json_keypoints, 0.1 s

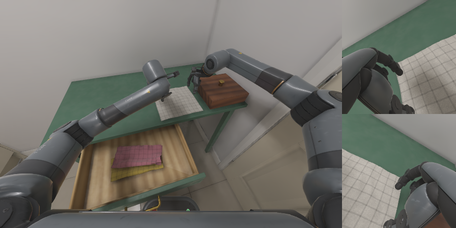R 692 -127 878, -7 14 -99, 98 19 -4, 41, tips 16 7 123, 27 85 125, 6 44 75, -13 40 67. L 628 62 877, 3 -13 -99, -91 -42 3, 40, tips 17 -8 124, 27 -85 125, 6 -44 75, -13 -40 67. Base. Head 0 49. Camera 132 -2 1285, 66 0 -75, 0 -100 0
{"right": {"points": [700.3, -143.9, 996.4, 662.2, -133.1, 879.1, 721.6, -121.7, 876.5], "thumb": [16.5, 7.5, 123.2], "index": [27.0, 85.1, 125.0], "middle": [5.6, 44.1, 74.9], "ring": [-13.1, 40.2, 67.0]}, "left": {"points": [624.8, 78.0, 996.0, 601.0, 49.3, 878.0, 655.8, 74.4, 876.2], "thumb": [16.5, -7.7, 123.6], "index": [27.0, -85.1, 124.8], "middle": [5.6, -43.8, 74.7], "ring": [-13.1, -40.4, 66.6]}, "base": [0.0, 0.0, 0.000], "head": [-0.001, 0.851]}

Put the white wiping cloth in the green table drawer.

{"right": {"points": [697.8, -142.3, 998.3, 660.6, -131.7, 880.8, 719.7, -120.4, 878.5], "thumb": [16.6, 7.4, 123.2], "index": [26.6, 85.4, 125.0], "middle": [5.6, 44.1, 75.0], "ring": [-13.2, 40.1, 67.1]}, "left": {"points": [622.5, 79.9, 997.5, 599.1, 50.9, 879.5, 654.0, 76.0, 877.9], "thumb": [16.5, -7.8, 123.6], "index": [26.6, -85.3, 124.8], "middle": [5.6, -43.8, 74.8], "ring": [-13.1, -40.4, 66.7]}, "base": [-1.5, 0.0, 0.003], "head": [-0.002, 0.851]}
